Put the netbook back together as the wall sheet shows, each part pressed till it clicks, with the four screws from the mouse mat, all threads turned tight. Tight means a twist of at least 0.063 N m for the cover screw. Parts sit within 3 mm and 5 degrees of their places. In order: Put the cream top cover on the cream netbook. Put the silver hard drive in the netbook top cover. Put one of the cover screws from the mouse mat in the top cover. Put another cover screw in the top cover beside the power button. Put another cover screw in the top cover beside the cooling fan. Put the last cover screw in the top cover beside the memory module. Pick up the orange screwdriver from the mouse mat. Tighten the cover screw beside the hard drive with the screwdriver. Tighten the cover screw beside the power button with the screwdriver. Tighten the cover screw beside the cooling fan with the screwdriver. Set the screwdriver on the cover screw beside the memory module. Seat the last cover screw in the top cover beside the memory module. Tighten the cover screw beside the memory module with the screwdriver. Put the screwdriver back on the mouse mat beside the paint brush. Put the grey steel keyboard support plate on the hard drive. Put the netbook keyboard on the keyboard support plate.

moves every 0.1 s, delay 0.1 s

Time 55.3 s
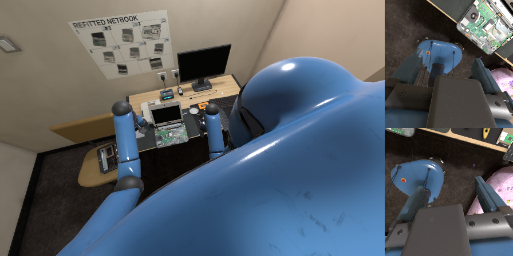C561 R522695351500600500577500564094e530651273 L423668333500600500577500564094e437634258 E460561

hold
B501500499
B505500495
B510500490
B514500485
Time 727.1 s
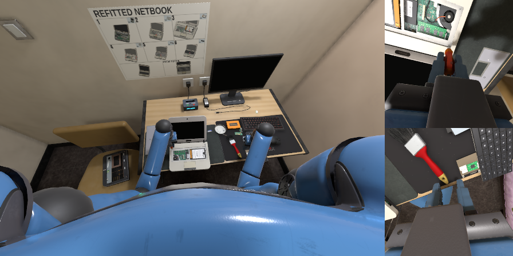C560 R582691321500600500599500489030e550651250 L463691326500600500400500493020e444650250 E495560

L500493500500479500500
L500497500500456500500
L500499500500447500500
L500500500500446500500
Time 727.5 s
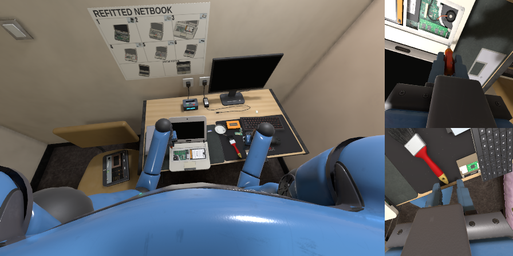C560 R582691321500600500599500489030e550651250 L463689326500600500405500468020e445650251 E495560

L500500500500446500500
L500500500500446500500
L500500500500446500500
L500500500500446500500
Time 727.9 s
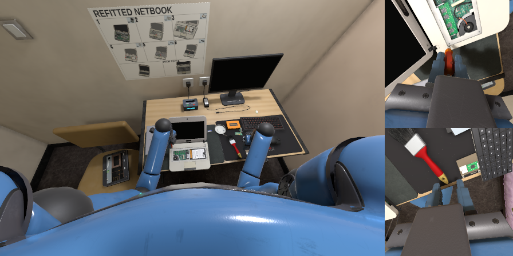C560 R582691321500600500599500489030e550651250 L463689326500600500459500409020e445650251 E495560

L500500500500445500500
L500499500500445500500
L500499500500446500500
L500500500500446500500
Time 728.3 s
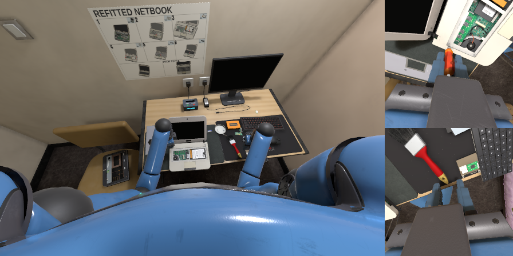C560 R582691321500600500599500489030e550651250 L463689326500600500541500409020e445650251 E495560

L500500500500445500500
L500500499500445500500
L500500499500445500500
L500500500500446500500
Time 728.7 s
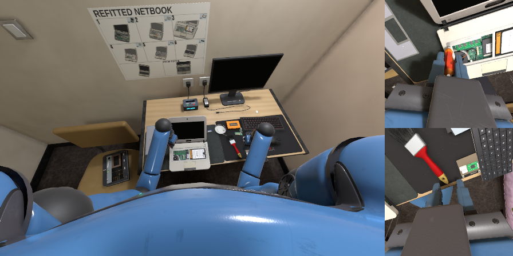C560 R582691321500600500599500489030e550651250 L463689326500600500595500469020e445650251 E495560

L500500500500446500500
L500500500500445500500
L500500500500445500500
L500499500500446500500
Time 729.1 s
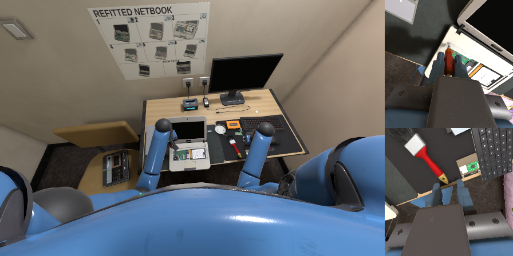C560 R582691321500600500599500489030e550651250 L463689326500600500587500550020e445650251 E495560

L500499500500446500500
L500500500500445500500
L500500500500445500500
L500500500501445500500
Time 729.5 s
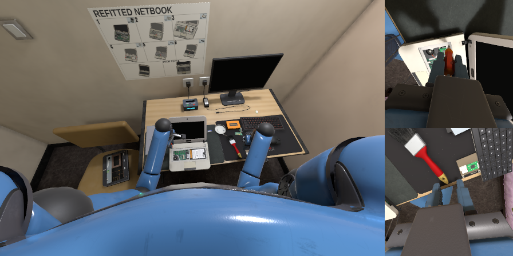C560 R582691321500600500599500489030e550651250 L463689326500600500521500598020e445650251 E495560

L500500500501445500500
L500500499500446500500
L500499499500446500500
L500499500500449500500
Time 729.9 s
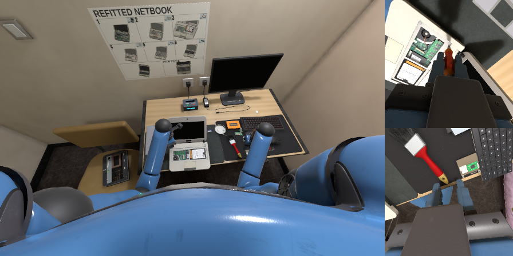C560 R582691321500600500599500489030e550651250 L463689326500600500442500581020e444650250 E495560

L500500500500468500500
hold
hold
L500499500500500500500
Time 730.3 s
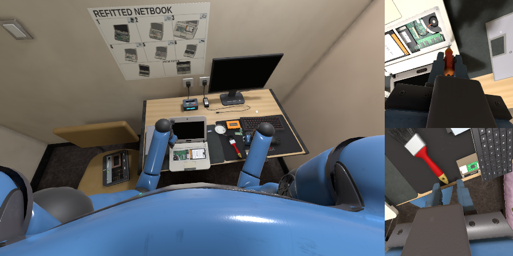C560 R582691321500600500599500489030e550651250 L463689326500600500410500544020e444650250 E495560

hold
L500500500
L500502500
L500504499
L500504499
L500504499
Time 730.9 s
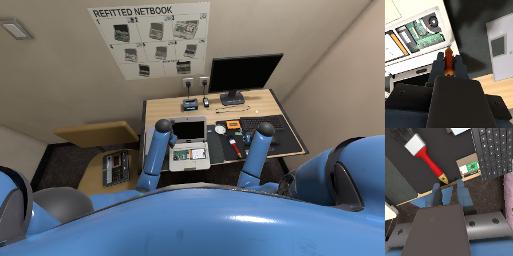C560 R582691321500600500599500489030e550651250 L463690326500600500410500544020e444650250 E495560

hold
hold
L500502500
L500503500499503500500
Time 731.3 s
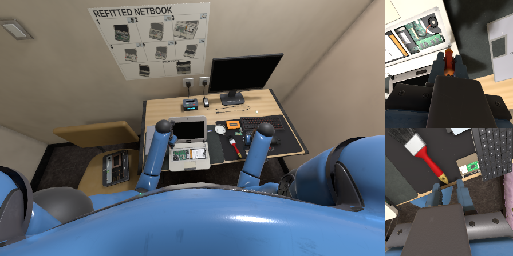C560 R582691321500600500599500489030e550651250 L463691326500600501410500544020e444650250 E495560

L500503500499523500500
L500503499500544500500
L500503499500553500500
L500503500499555500500
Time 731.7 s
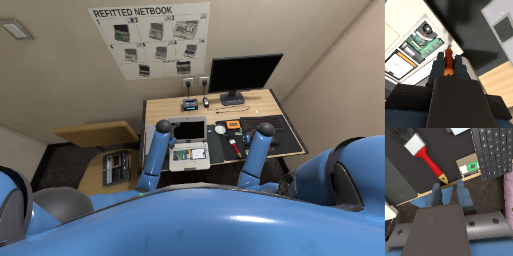C560 R582691321500600500599501489030e550651250 L463691326500600501438499578020e444650250 E495560

L499503500499556500500
L499503500500556499500
L500503499500555500500
L500503500500555500500
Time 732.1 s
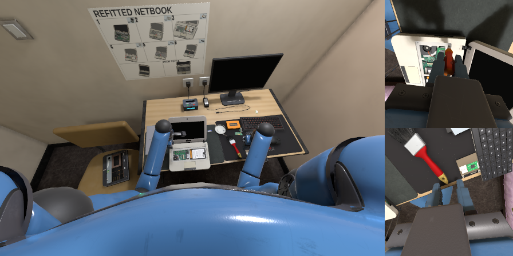C560 R582691321499600500599501489030e550651250 L463691326500600500516499599020e444650250 E495560

L500503500499556500500
L500503500499555500500
L500503500500555500500
L500503500500556500500
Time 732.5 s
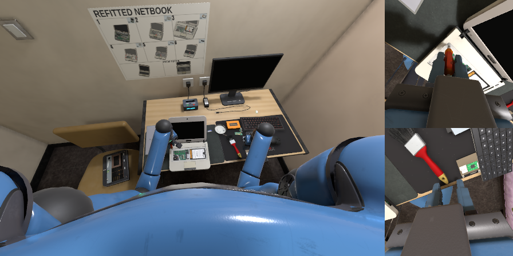C560 R582691321500600500599501489030e550651250 L463691326500600500584500554020e444650250 E495560

L500503500500556500500
L500503500500555500500
L500503500500555500500
L500503500499556500500
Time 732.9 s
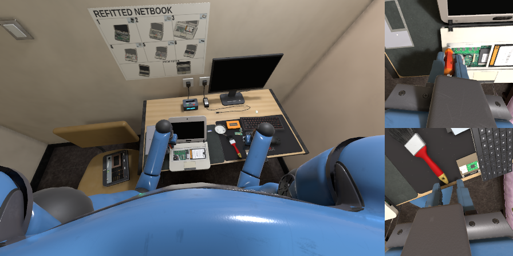C560 R582691321500600500599501489030e550651250 L463691326500600501597501474020e444650250 E495560

L500503500499556500500
L500503500500555499500
L500503499500555499500
L500503499500555500500
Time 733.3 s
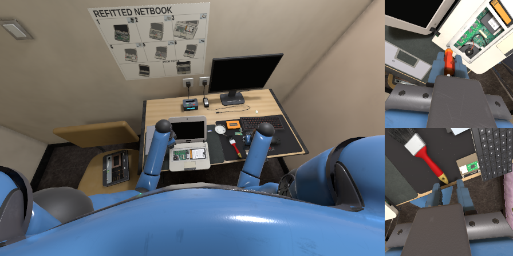C560 R582691321500600500599501489030e550651250 L463691326500600500545500411020e444650250 E495560

L500503499500555500500
L500503500499556500500
L500503500499556500500
L500503499500555500500
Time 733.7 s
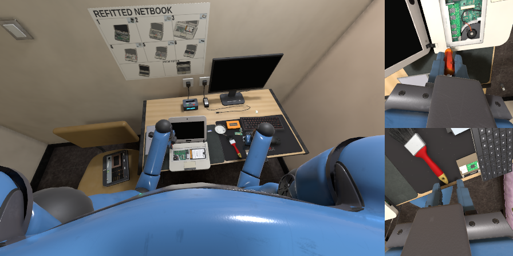C560 R582691321500600500599501489030e550651250 L463691326500600500464500407020e444650250 E495560

L500503499500555500500
L500503500500556500500
L500503500500556500500
L500502500500552500500
